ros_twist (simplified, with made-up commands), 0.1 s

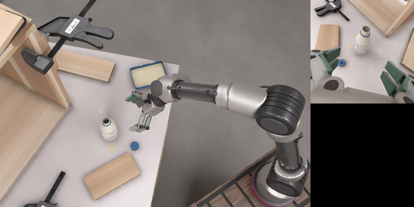R 755 264 133, 25 61 -75, 91 -42 -3, 112. Camera 245 501 1439, 35 -23 -91, -55 -83 0

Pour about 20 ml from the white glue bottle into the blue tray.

twist: {linear: {x: 0.025, y: 0.042, z: -0.073}, angular: {x: 0.08, y: -0.09, z: 0.18}}
gripper: {position: 0.112}
